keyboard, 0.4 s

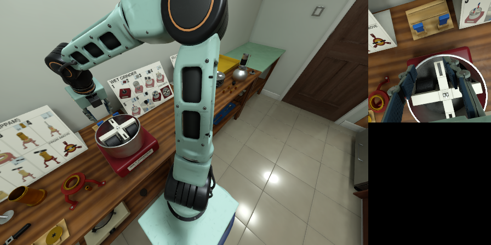R -379 399 401, -26 94 24, 67 0 74, 58. Base. Camera 673, 0 75 66, 100 0 0

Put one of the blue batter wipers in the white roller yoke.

> a73 f4 w50 i1 q1 j1
